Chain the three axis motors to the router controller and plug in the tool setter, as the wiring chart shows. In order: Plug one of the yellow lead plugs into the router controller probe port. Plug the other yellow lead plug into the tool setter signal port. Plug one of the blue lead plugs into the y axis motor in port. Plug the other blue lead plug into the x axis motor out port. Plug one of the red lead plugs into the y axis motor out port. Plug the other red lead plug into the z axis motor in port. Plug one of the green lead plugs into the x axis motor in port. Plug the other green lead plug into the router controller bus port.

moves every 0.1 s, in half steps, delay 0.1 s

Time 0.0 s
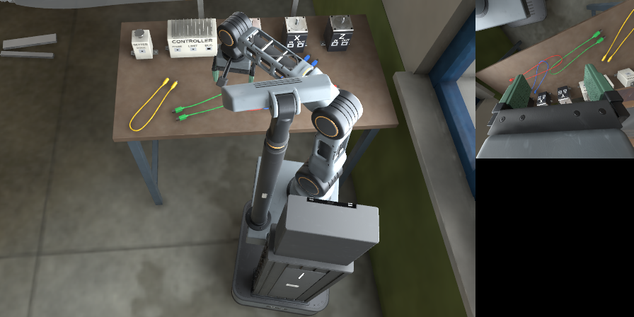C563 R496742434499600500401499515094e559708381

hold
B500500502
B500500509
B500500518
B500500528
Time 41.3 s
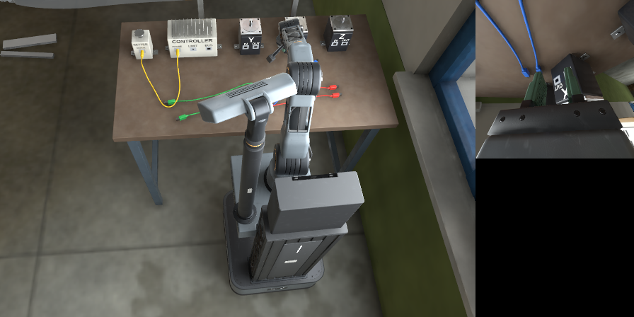C563 R558810526518592534422492562033e546733429

R584536522494512489500
R555538514496508493500
R529528508
R516514505
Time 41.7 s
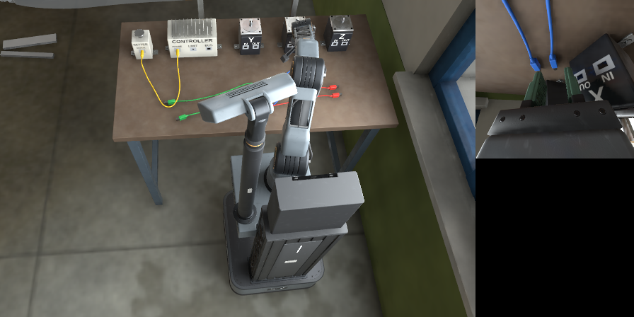C563 R573817530526592529426500568033e551738438

R505504502
hold
hold
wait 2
R499510503500500500491
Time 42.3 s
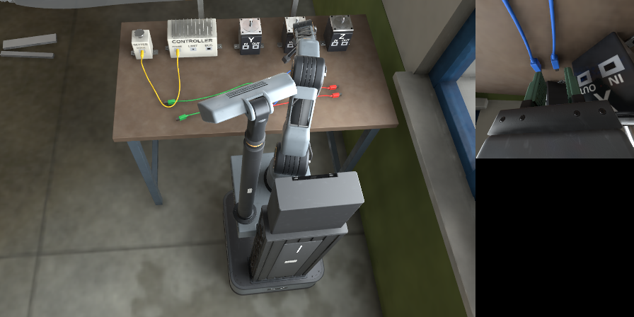C563 R574818530526592529427500568033e551739439

R500518504
R500528504499498498500
R500532500
R500532500
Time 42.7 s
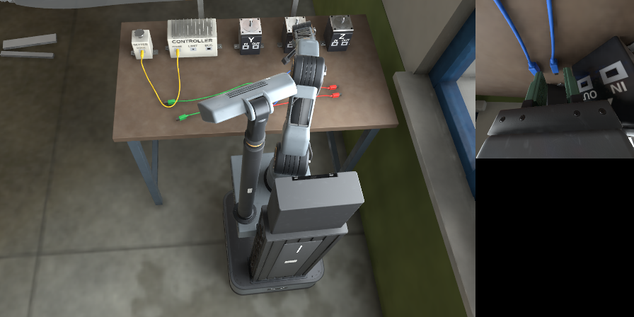C563 R574823531527592529426501567024e551740441

R500528500
R499520498
R500512500
hold
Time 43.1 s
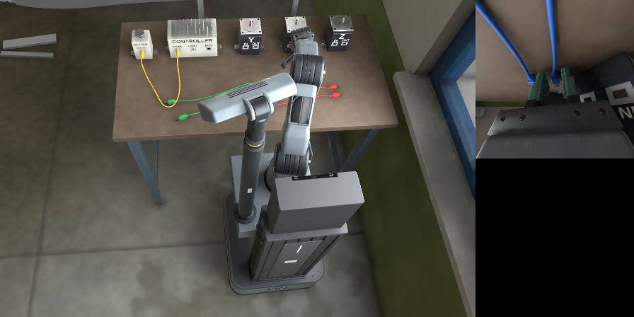C563 R574828531527592529426501567024e552741443

hold
R500500500501500502475
hold
hold
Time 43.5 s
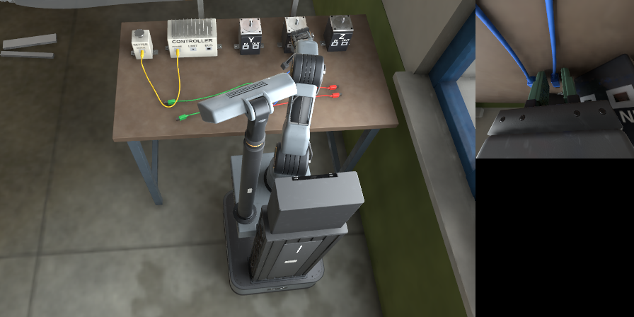C563 R574828531526592529426500567024e552741443

hold
hold
hold
hold
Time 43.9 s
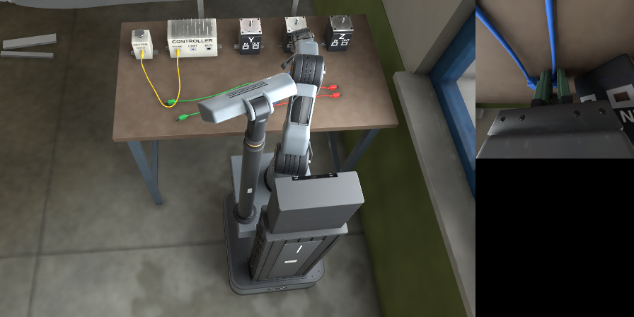C563 R574828531526592529426500567012e552741443

hold
R500488500
R497472499499500498500
R490450494495498496500
R478434489490492489500
R451434471480482474500
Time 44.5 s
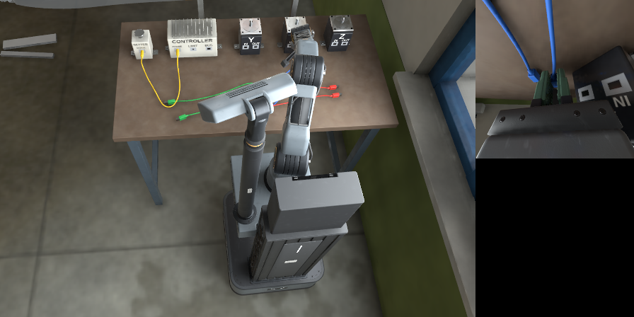C563 R573822530527592528426502567012e551740441

R423440457470474459500
R406448450466468448500
R403454451467468445500
R403462460470468441500
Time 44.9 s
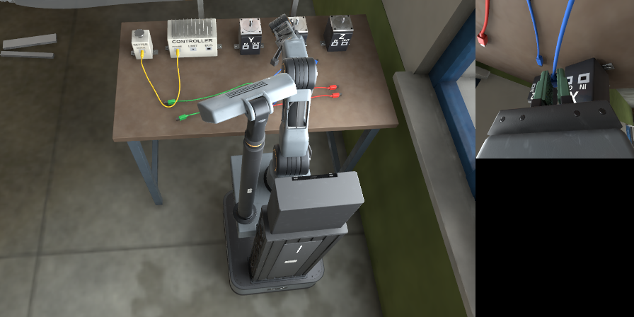C563 R556808521551584517420539546012e540736434

R399470471472466438500
R399482483476466436500
R400488494480466436500
R401496504486466433500
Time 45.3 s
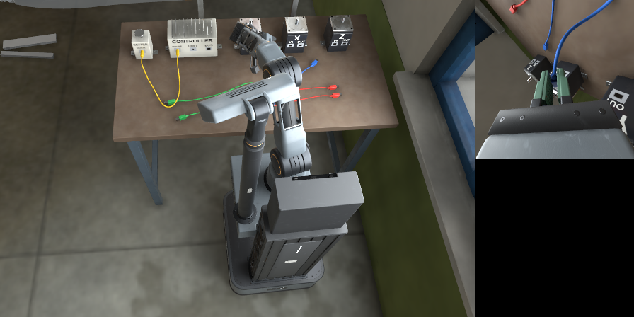C563 R535802515580558519440578517012e526740437

R402504515490466433500
R406514524494468436500
R421524530496470441500
R450534535499476455500
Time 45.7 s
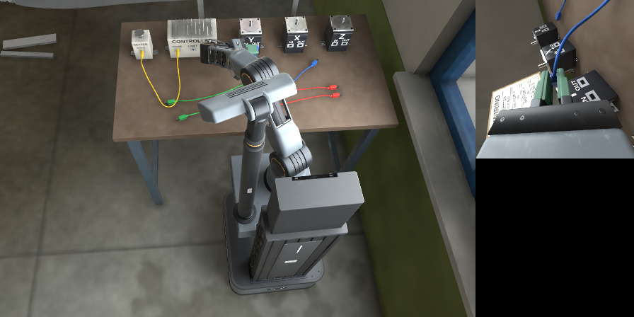C563 R517803518591523534475597502012e514749442

R480540535500484470500
R496530527501492484500
R500516513501496493500
R500506504
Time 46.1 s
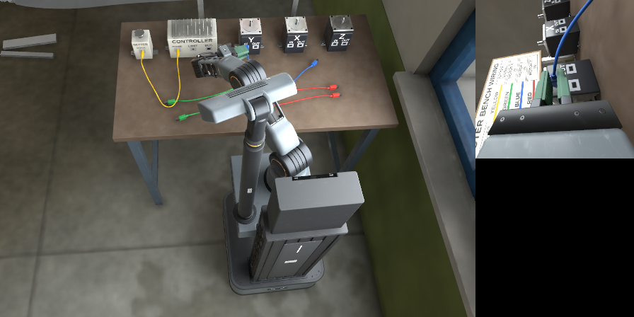C563 R510810525590500544500600500012e507760449

hold
hold
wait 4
R500502500
R500506500
